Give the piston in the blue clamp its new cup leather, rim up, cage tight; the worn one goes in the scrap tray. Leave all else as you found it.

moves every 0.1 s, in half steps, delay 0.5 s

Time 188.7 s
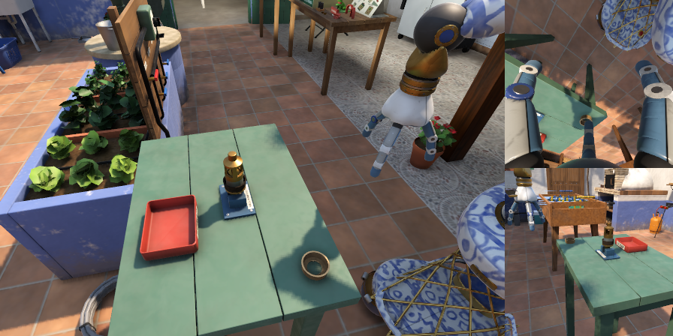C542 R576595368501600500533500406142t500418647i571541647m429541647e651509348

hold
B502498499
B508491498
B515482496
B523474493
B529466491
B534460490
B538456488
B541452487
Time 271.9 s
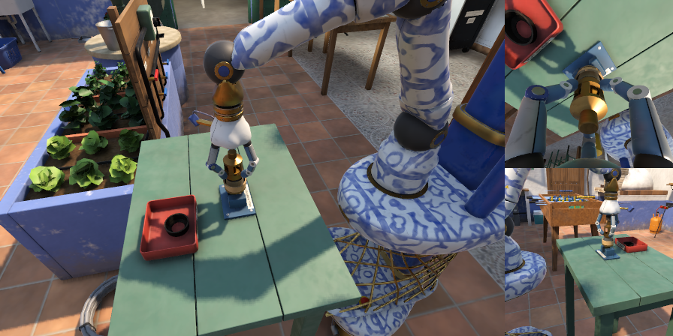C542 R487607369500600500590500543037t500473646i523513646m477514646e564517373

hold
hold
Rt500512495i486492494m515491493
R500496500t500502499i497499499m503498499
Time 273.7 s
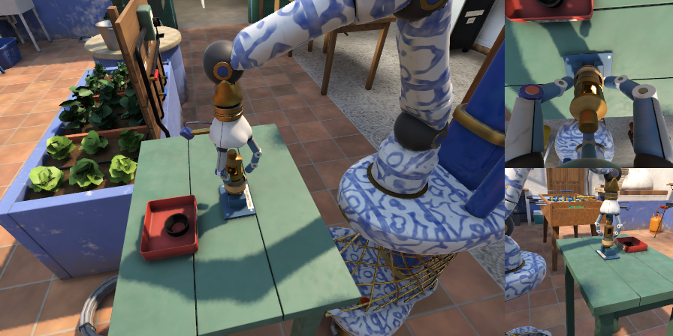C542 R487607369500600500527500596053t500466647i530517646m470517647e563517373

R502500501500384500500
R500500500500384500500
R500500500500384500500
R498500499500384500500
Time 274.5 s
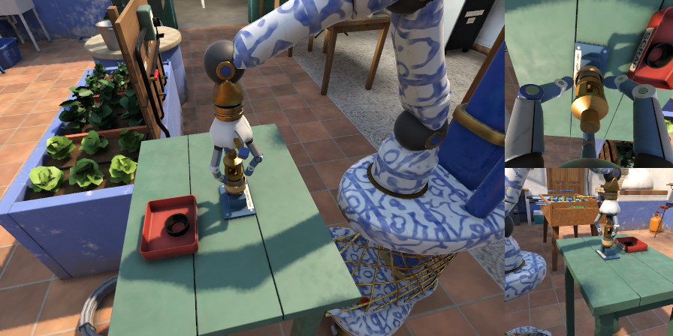C542 R487607369500600500400500507053t500466647i530517646m470517647e563517379

R500500500499384502500
R502500501499384502500
R502500501502384501500
R499500502502382501500
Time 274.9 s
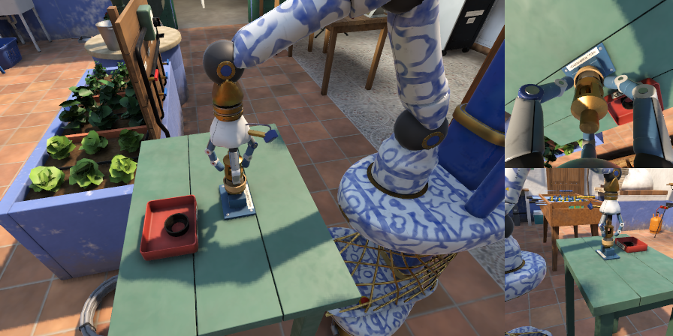C542 R487607369500600500440500420053t500466647i530517646m470517647e562517383

R500500500500382500500
R500500500500384500500
R500500500500384503500
R500498500500388503500
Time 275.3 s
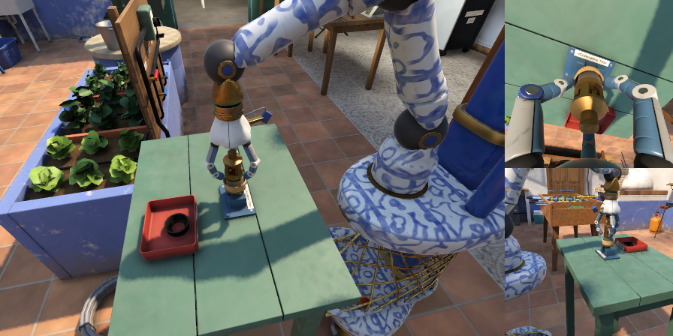C542 R487607369500600500523500403053t500466647i530517646m470517647e561517386

R500498500500412500500
R500500500500436500500
R500500500500450500500
R502500501500452500500e496504520
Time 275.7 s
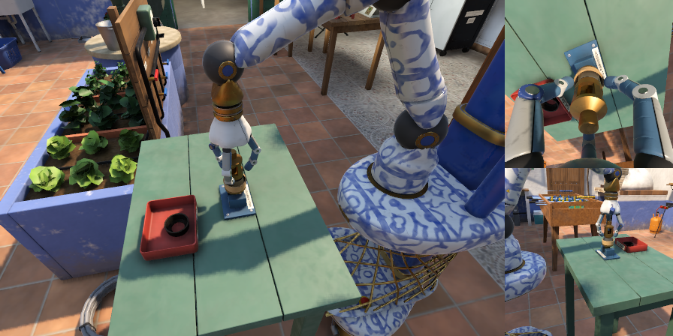C542 R487607369500600500584500446053t500466647i530517646m470517647e561517389

R500500500500458500500e489512545
R499498502499476502500
R499498502
hold
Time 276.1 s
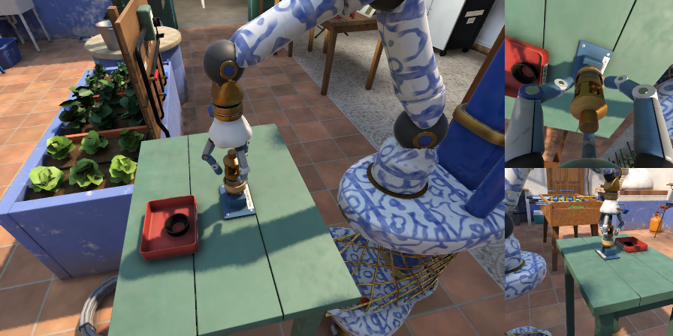C542 R487607369500600500600500509053t500466647i530517646m470517647e560518392

hold
hold
Rt500501500i499500500m501500500
Rt500505500i496498500m504498500
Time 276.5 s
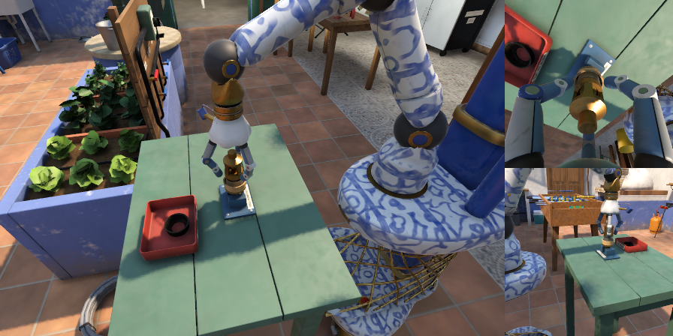C542 R487607369500600500596500529053t500466647i530517646m470517647e559519398

Rt500505500
Rt500505500i496498500m504498500
Rt500505500i496498500m504498500
Rt500501500i496498500m504498500
Ri496498500m500499500
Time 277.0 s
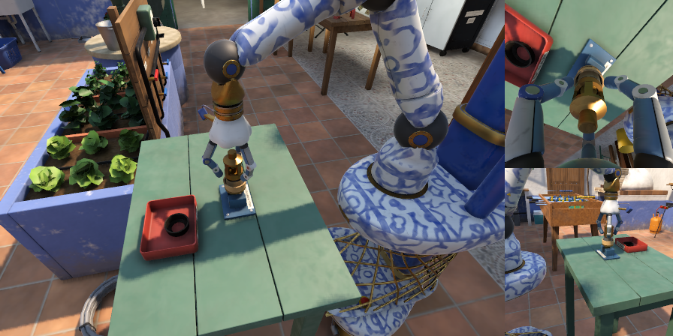C542 R487607369500600500596500529051t500467647i529517646m471517647e559519398

Rt500509497i491494496m510494496
Rt500520492i479488489m522487489
Rt500527487i471483482m531482481
R500500500500502500500t500525488i472484484m529483483
R501498498500522500500t500523489i473485485
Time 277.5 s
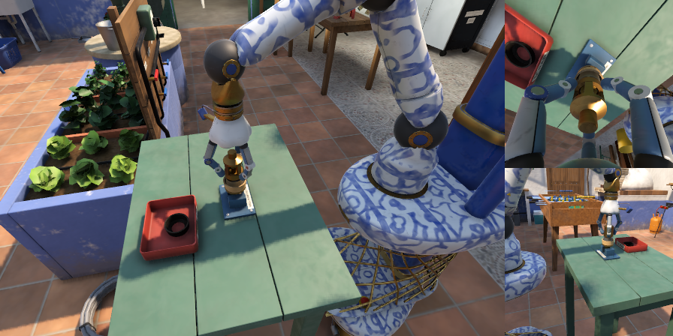C542 R487607369500600500596500529042t500470647i525514647m474515647e559519398

R503498500501550498500m527482484
R503498500501576498500
R501498498498596499500
R501498498498604499500
R501498498501606498500
R501498498501608498500
